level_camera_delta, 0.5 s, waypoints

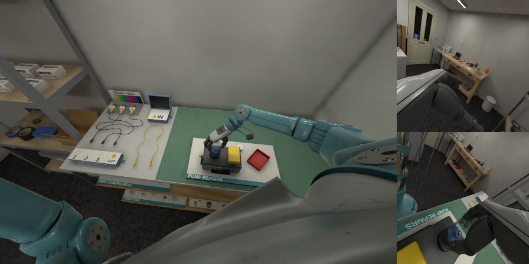R 87 606 396, 0 100 0, -98 0 -21, 47, tips 17 16 124, 21 77 125, 4 78 125. L -538 214 95, -68 48 55, 62 0 78, 96, tips 15 12 123, 21 -106 124, 4 -106 125. Base. Head -26 51. Camera 1572, 0 78 63, 100 0 0

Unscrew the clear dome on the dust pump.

R499499501500370501485t500538488i499475494m501485496 L500500501
